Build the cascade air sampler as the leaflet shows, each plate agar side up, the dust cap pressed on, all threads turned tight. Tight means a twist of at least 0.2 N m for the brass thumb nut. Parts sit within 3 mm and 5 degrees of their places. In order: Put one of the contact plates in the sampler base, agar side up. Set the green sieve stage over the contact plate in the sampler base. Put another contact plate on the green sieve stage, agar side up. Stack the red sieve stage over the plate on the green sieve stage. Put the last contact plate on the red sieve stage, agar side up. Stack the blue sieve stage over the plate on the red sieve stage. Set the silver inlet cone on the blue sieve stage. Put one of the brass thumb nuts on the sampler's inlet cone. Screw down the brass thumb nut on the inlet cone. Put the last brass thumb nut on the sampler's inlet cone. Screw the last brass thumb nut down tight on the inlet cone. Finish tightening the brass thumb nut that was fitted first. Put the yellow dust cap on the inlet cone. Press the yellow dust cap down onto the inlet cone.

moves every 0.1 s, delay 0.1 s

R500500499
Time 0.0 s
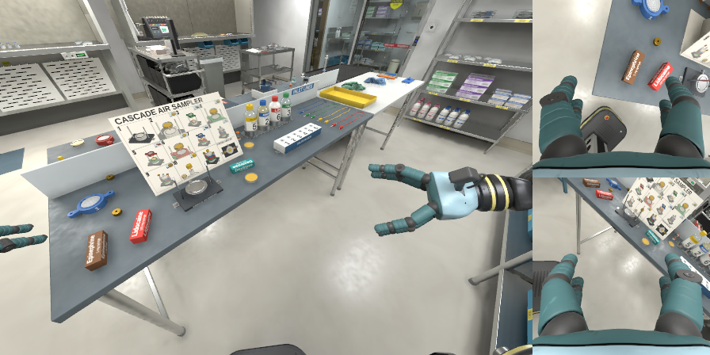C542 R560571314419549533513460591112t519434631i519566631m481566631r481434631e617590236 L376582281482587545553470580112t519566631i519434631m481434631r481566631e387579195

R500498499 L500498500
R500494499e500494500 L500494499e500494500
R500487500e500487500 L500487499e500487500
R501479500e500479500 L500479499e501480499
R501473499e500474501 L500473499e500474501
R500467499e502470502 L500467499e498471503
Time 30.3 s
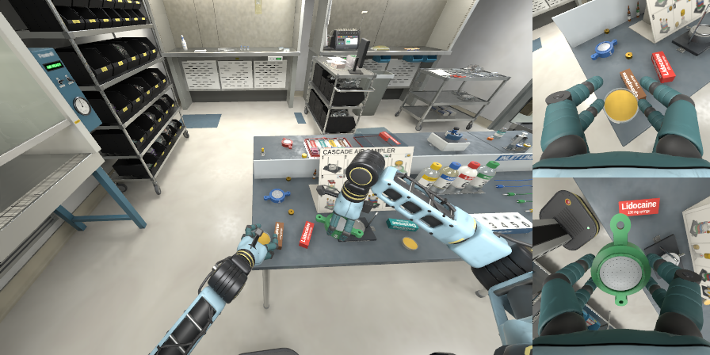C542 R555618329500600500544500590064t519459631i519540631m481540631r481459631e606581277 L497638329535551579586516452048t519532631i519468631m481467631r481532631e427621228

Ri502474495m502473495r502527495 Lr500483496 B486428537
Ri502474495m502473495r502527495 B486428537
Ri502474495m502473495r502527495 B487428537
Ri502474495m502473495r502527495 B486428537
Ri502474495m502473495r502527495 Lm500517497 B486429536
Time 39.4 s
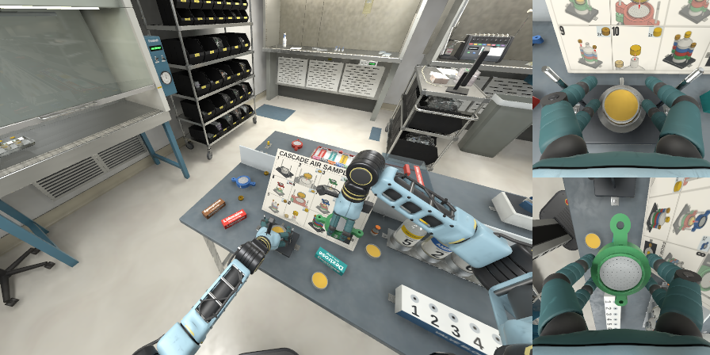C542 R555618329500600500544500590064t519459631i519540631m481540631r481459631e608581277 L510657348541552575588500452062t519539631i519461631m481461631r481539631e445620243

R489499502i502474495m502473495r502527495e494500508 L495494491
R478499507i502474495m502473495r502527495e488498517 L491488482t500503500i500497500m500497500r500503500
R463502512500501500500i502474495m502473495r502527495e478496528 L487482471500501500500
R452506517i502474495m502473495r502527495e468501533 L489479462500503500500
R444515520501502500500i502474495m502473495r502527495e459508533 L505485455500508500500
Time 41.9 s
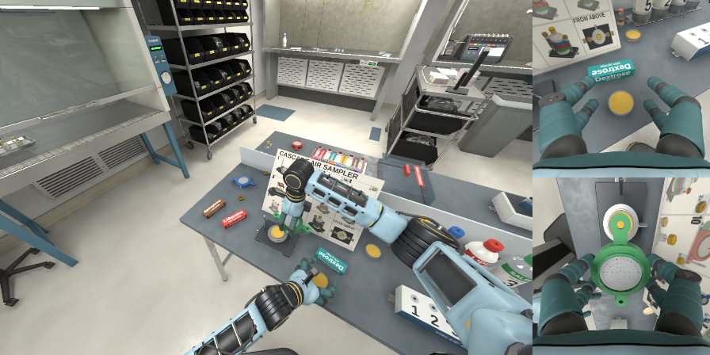C542 R521634341500600500547500588064t519459631i519540631m481540631r481459631e581588295 L543653303570552549557500418068t519542631i519458631m481458631r481541631e440622233

Ri502475496m502475496r502526496
R495500501i502475496m502475496r502526496 L501504500
R486501507500501501500i502475496m502475496r502526496 L505513503
R476502512i502475495m502474496r502527496 L508522505500501500500
R469503516i502474495m502474496r502527496 L510529507
R472505514i502474495m502474496r502527496 L509528507t500495500i500506500m500505500r500494500
R480508509501500501500i502474496m502474496r502527496 L508523505
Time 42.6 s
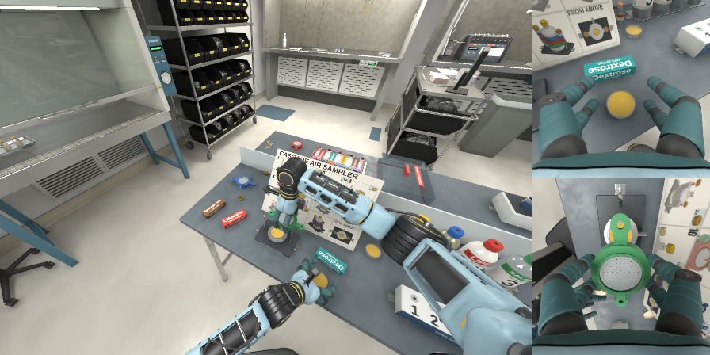C542 R515635345499600500548500588064t519459631i519540631m481540631r481459631e575587297 L545659305571552548556500417068t519542631i519458631m481458631r481541631e443621235

R490509504i502474496m502474496r502527496 L506514502t500495500m500505500
R497510500i502474495m502474496r502527496 L503507500t500495500i500505500m500505500r500495500
R500510499i502474495m502474496r502527496 Lt500495500i500505500m500505500r500495500
R500511498i502474495m502474496r502527496 Lt500499500i500501500m500501500r500499500
R499517499i502474495m502474496r502527496 Lt500493499i500511499m500511499r500489499
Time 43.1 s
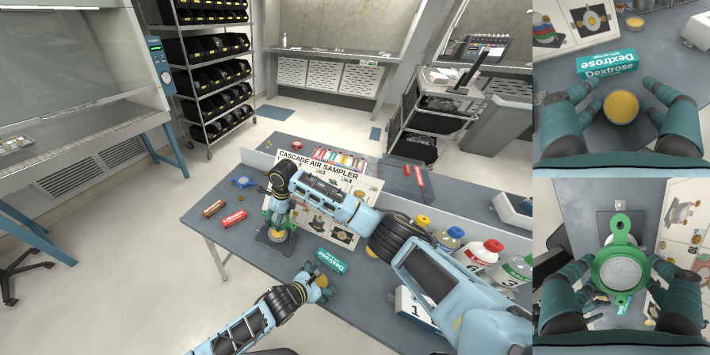C542 R510639347499600500548500588064t519459631i519540631m481540631r481459631e570588298 L547665306571552548556500417053t519534631i519465631m481465631r481534631e447621237

R499526499i502474495m502474496r502527496 Lt500486497i500522495m500523495r500477495
R499534499i502474495m502474496r502527496 Lt500480495i500530491m500531491r500470491
R499539498i502474495m502474496r502527496 Lt500504501i500494501m500501500r500500501
R500536498i502474495m502474496r502527496
R500529498i502474495m502474496r502527496
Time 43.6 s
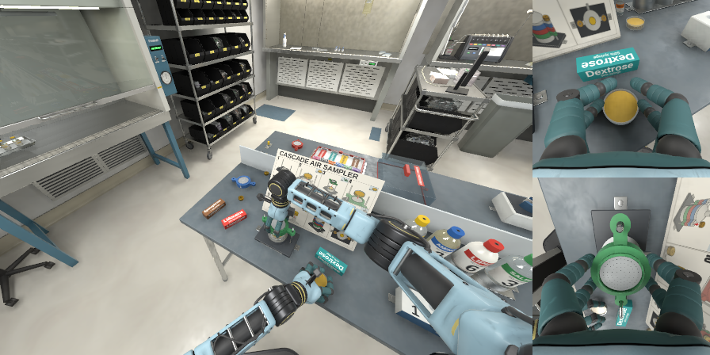C542 R510650347499600500548500588064t519459631i519540631m481540631r481459631e568592296 L547666306571552548556500417016t519519628i519487626m481467631r481532631e447621237

R500520499i502474495m502474496r502527496 Lm500502500
R499513499i502474495m502474496r502527496 Lm500503500r500498499
R499508499t500508500i501487499m501487499r501514499 Lr500497499
Rt500501500i500501500m500501500r500501500
Rt500498500i500502500m500502500r500498500 Lm500504500
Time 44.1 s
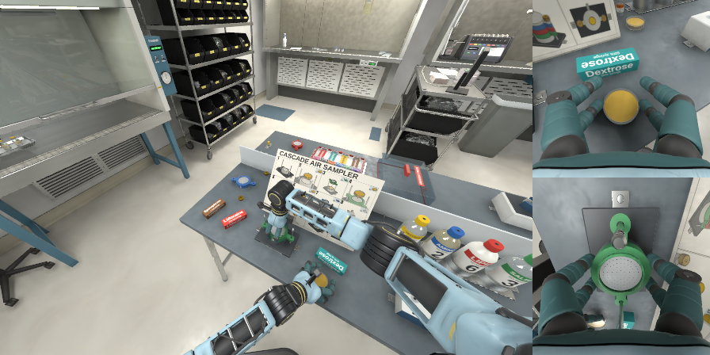C542 R510659347499600500548500588064t519459631i519540631m481540631r481458631e566594294 L547665306571552548556500417048t519532631i519468631m481466631r481534631e447621237

Rt500496500i500504500m500504500r500496500 Lr500496500
Rt500492500i500508500m500507500r500492500
Rt500492500i500508500m500508500r500492500 Lm500504500
Rt500495500i500506500m500505500r500496500 Lm500505500
Rt500499500i500502500m500502500 Lr500495499
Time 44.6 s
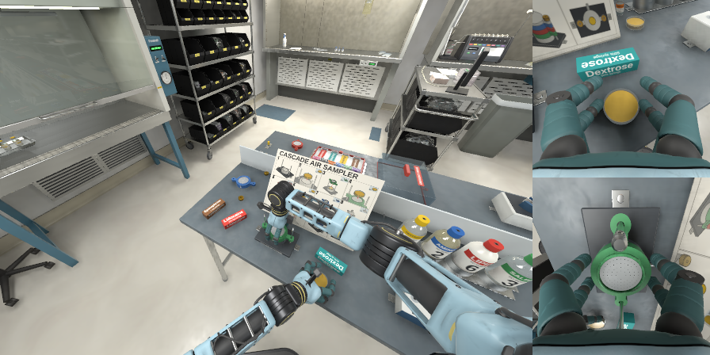C542 R510660347499600501548500588079t519452631i519547631m481548631r481452631e566594294 L547665306571552548556500417048t519532631i519468631m481467631r481534631e447621237

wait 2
Lm500505499r500494499
Lm500506499
L500500500
hold
Lm500506499r500494499
L500500499r500493499
Lm500506499
hold
Lm500507499
R500493499e502495503 L499493499r500492500
R500483499e505493505 L498482500500499500500e494501501
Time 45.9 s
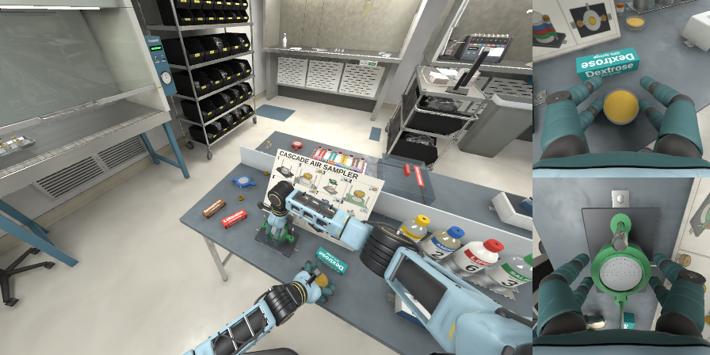C542 R510660347499600501548500588083t519450631i519549631m481549631r481450631e566594295 L548666307571552548556500417048t519532631i519468631m481467631r481533631e447621238

R500468499 L488471505500496500500
R500454498 L471467513500491499500r500492499
R501442499502502501500 L452467521500486499500m500508499
R504435500505504503500 L439470527501482499500
R509435502512509508500 L432471530501480500500r500491498
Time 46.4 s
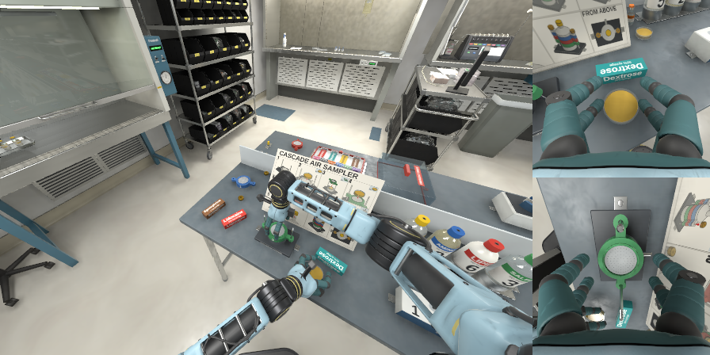C542 R510646347498600501548500588083t519451631i519549631m481549631r481450631e569590297 L540656310567552553562499422048t519532631i519468631m481467631r481533632e442621234

R516439504519514514500 L430473532501479500500m500508498e479499482
R521445506525517519500 L432474531500479500500
R524448507527519523500e557498471 L437476529500481500500m500509498
R524450507527519525500 L446479525501483500500
R524450507527518527500 L457483520501487500500
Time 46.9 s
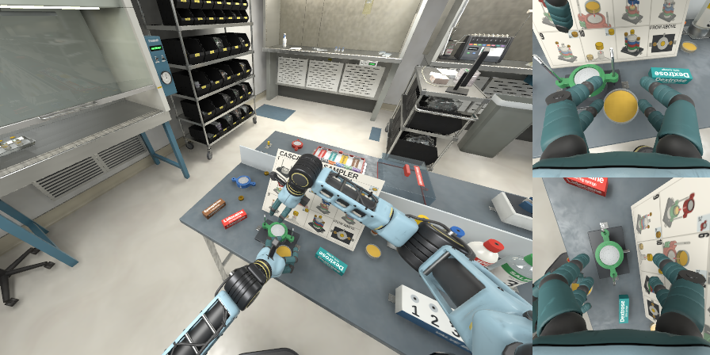C542 R516622350481594529564490576083t519451631i519549631m481549631r481450631e587588292 L512645323551552569581499441048t519532631i519468631m481467631r481533631e434621227

R522453507525516527500 L471489513501491500500
R520457506523514526500 L483494507m500510499
R517464505519511523500
R513472504514508518500 Lr500491499
R508482502510505512500 L499499499500499500500m500510499
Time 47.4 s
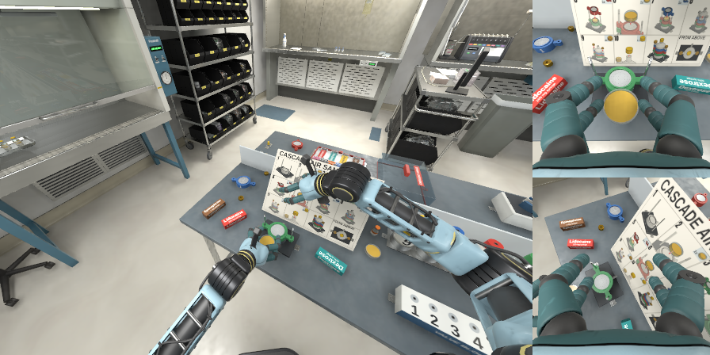C542 R524603354462568563583495556083t519451631i519549631m481549631r481450631e605587277 L500641328542551575587500452048t519532631i519468631m481467631r481533631e431621226

R504490501
R501496500503501503500 Lm500510499r500490498
hold
Lm500511499
hold
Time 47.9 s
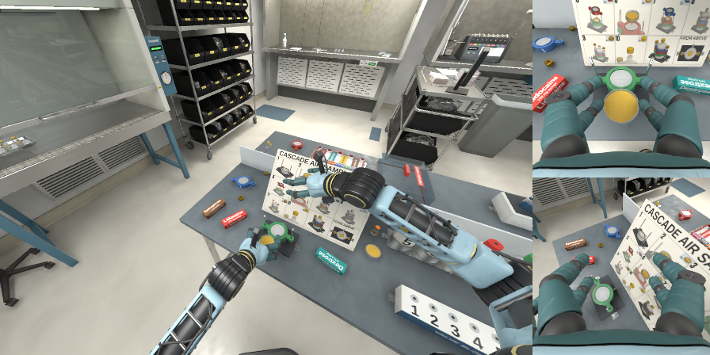C542 R527598355457557570585500552083t519451631i519549631m481549631r481450631e609587272 L500641328541551575588500452048t519532631i519468631m481467631r481533631e432621226

hold
L505500508r500489498
L510502518m500511498
L517505530
L520508537e521499537
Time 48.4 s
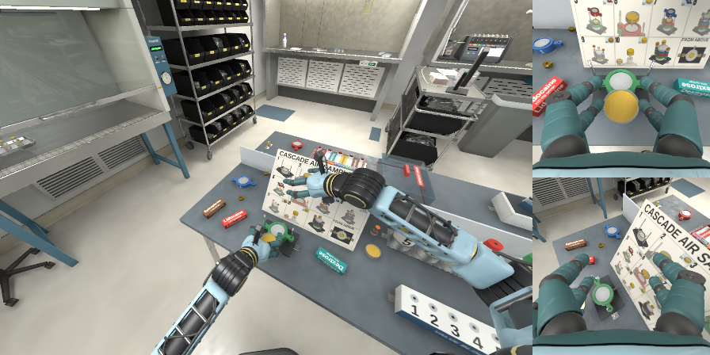C542 R527598355458557570585500552083t519451631i519549631m481549631r481450631e609587273 L502641332541551575588500452048t519532631i519468631m481467631r481533631e434622228

R499499499 L521513538500500501500e522497538
L519517535r500489499
L515519527m500512498
L510519518r500488499
L505516509
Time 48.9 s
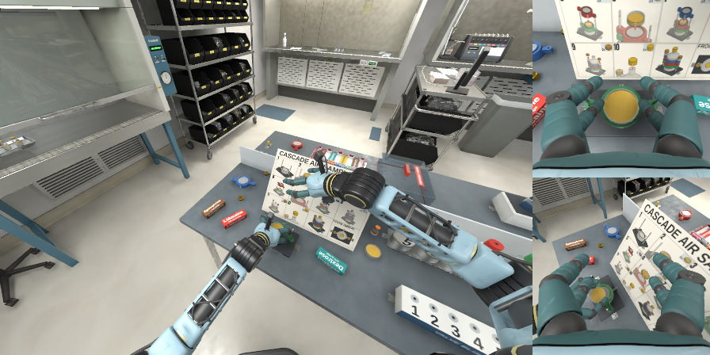C542 R527598355458557570585500552083t519451631i519549631m481549631r481450631e609587272 L510647346541552575588500452048t519532631i519468631m481468631r481533631e442620241

L501512503t500506500i500494500m500505498r500494499
Lt500507500i500493500m500503499r500497499
L499503499m500502499r500498499
Lt500503500i500496500m500501499r500499499
L499500499m500500499r500500499
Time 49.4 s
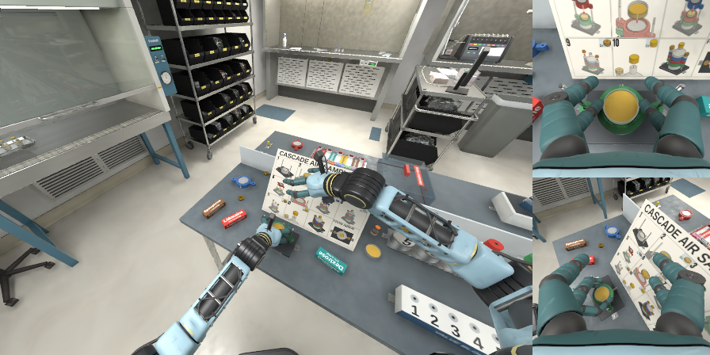C542 R527598355457557570585500552083t519451631i519549631m481549631r481450631e609587272 L511651348541552575588500452061t519539631i519462631m481466631r481534631e444620244

Lm500499500r500501500
Lm500498500r500502500
Lm500497500r500502500
Lm500496500r500504500
Lm500496501
hold
Lr500502500
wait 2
L495494491
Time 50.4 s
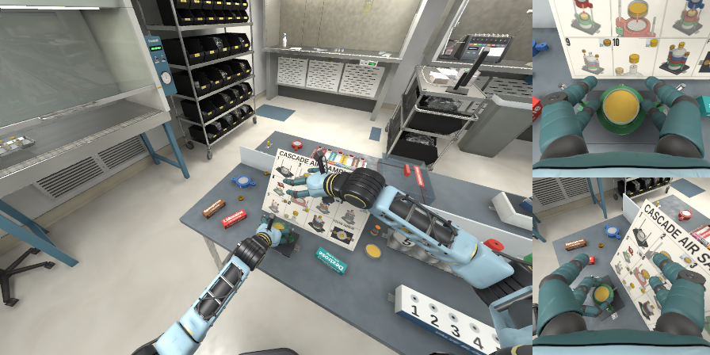C542 R527598355457557570585500552083t519451631i519549631m481549631r481450631e609587272 L511651348541552575588500452062t519539631i519461631m481461631r481539631e444620244

L490488483t500506500i500494500m500494500r500506500
L485479473t500511500i500490500m500490500r500511500
L482470469
L485456474e481502484
L490444483i500497500e488500497
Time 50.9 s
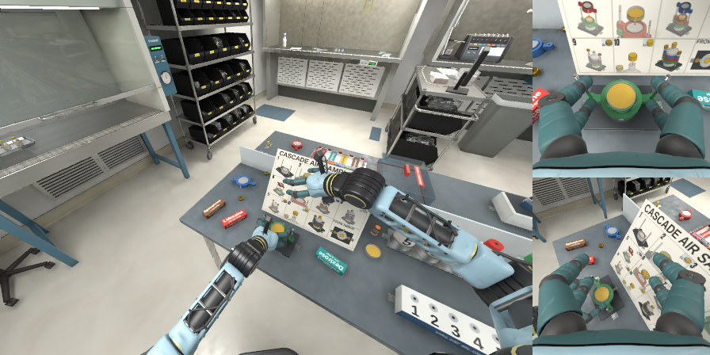C542 R527598355457557570585500552083t519451631i519549631m481549631r481450631e609587272 L507646341541552575588500452079t519548631i519453631m481453631r481547631e440621237

L495440492e495499508
L498443497
L499453499
L500464499
L500478499
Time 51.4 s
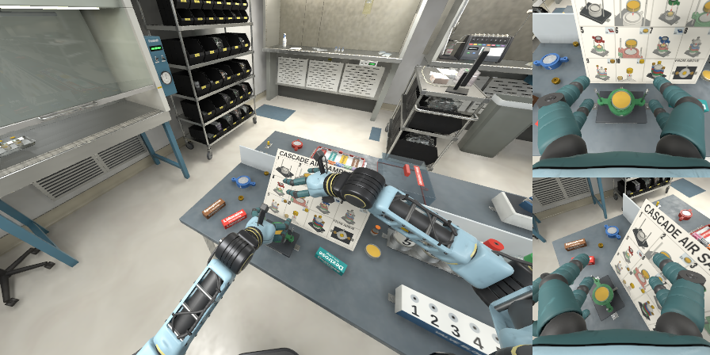C542 R527598355457557570585500552083t519451631i519549631m481549631r481450631e609587272 L504624337541552575588500452083t519550631i519451631m481451631r481550631e438621238

hold
hold
hold
hold
B500501499
B500504497
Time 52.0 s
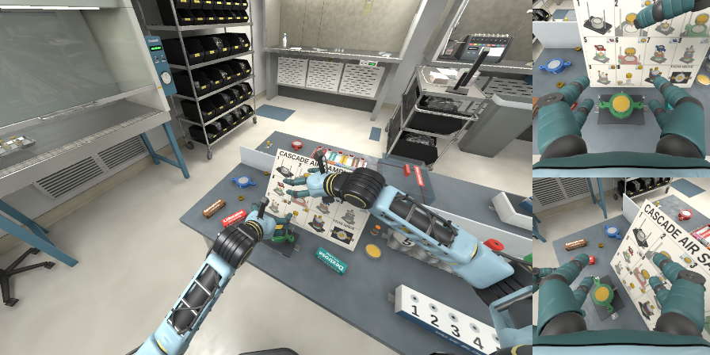C542 R527598355457557570585500552083t519451631i519549631m481549631r481450631e609587272 L505619337541552575588500452083t519550631i519451631m481451631r481550631e439621240

B501508495
B501512492
B502516488
B502521485
B503525482
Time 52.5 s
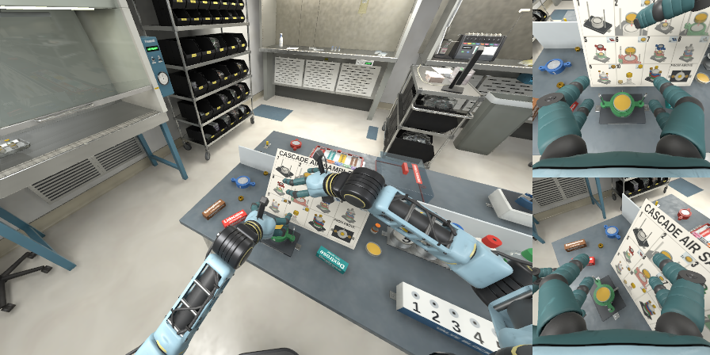C542 R526598355457557570585500552083t519451631i519549631m481549631r481450631e608587273 L504619337541552575588500452083t519550631i519451631m481451631r481550631e438621240

B503529479
L498499498 B503533476
B504537473
B505541471
B505545468
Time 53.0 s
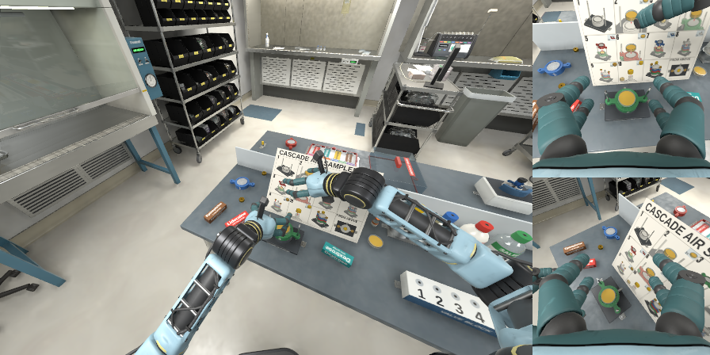C542 R526598355457557570585500552083t519451631i519549631m481549631r481450631e608587273 L504619337541552575588500452083t519550631i519451631m481451631r481550631e438621240

B505548466
B506551463
B507554461
B507558458
B507561456
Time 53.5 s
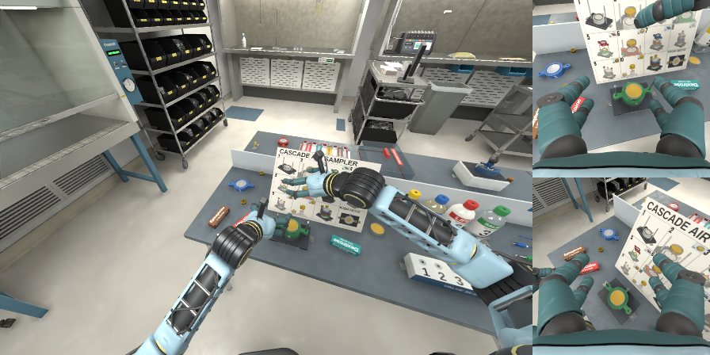C542 R526598355457557570585500552083t519451631i519549631m481549631r481450631e608587273 L504619337541552575588500452083t519550631i519451631m481451631r481550631e438621240

B508563454
B509566453
B509568451
B509570450
B509572448
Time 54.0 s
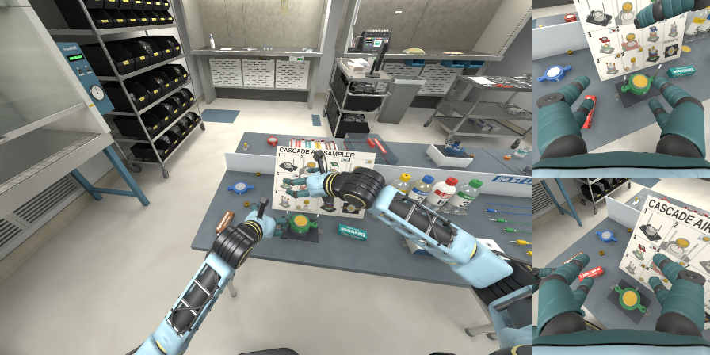C542 R526598355457557570585500552083t519451631i519549631m481549631r481450631e608587273 L504619337541552575588500452083t519550631i519451631m481451631r481550631e439621240

B510574447
B510576446
B510577445
B510578444
B511578443
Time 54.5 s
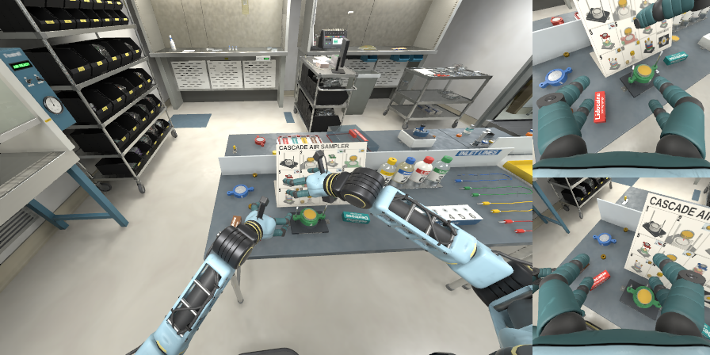C542 R526598356457557570585500552083t519451631i519549631m481549631r481450631e608587273 L504619337541552575588500452083t519550631i519451631m481451631r481550631e439621240

B511579443
B511579443
B511580443
B511579442
B511579442
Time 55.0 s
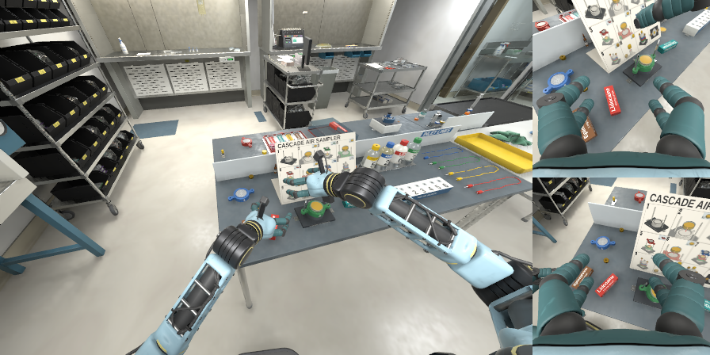C542 R527598356457557570585500552083t519451631i519549631m481549631r481450631e609587273 L505619337541552575588500452083t519550631i519451631m481451631r481550631e439621240

B511578443
B511578444
B510577445
B510576446
B510574447
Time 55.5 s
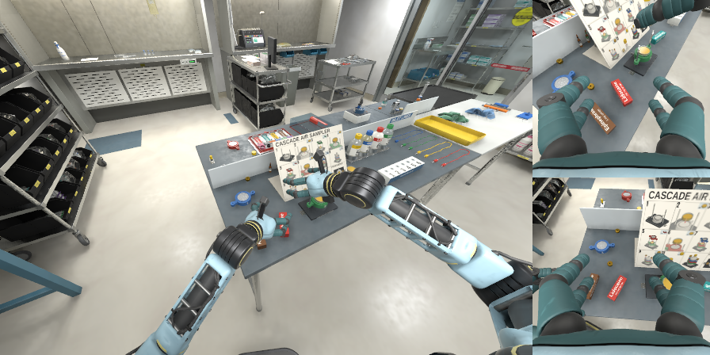C542 R527598356457557570585500552083t519451631i519549631m481549631r481450631e609587273 L505619337541552575588500452083t519550631i519451631m481451631r481550631e439621240

B510572448
B509570449
B509568451
B508566453
B508563455
